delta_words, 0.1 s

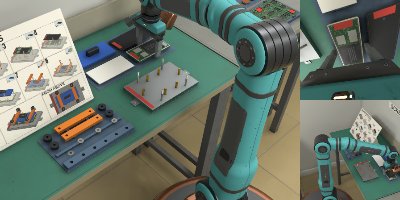R 56 965 1313, 0 100 0, -68 0 73, 86. Camera 984, 4 68 73, 100 -6 0

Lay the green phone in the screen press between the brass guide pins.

R down 1 close 15
